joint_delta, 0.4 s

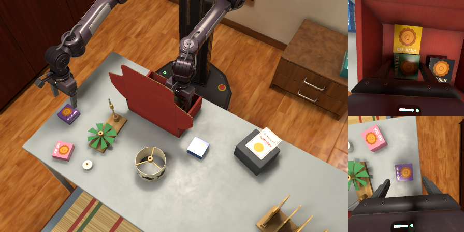R joints 21 2 10 67 11 -74 -4, 598 -331 97, 23 -7 -97, -28 -96 0, 88. L joints -5 -7 -18 84 23 -66 -20, 449 80 25, 23 -6 -97, -25 -97 0, 77. Torso joints 883. Base. Camera 1135 327 1205, -47 -18 -87, -32 95 -2

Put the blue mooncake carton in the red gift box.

L463541460649536450494511 B500500500
